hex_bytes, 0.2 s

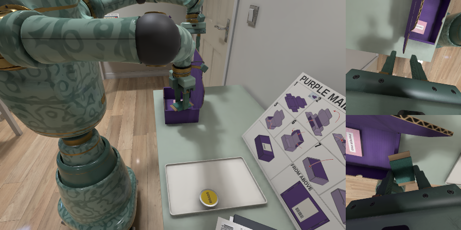R 30 385 628, 1 100 0, 48 -1 -88, 47. L 92 268 919, 1 98 -22, -100 -1 -8, 34. Base. Camera 505, -1 58 82, 100 1 0

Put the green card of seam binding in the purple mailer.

9036467F58147F49E5990800800800800800800AFC800800800
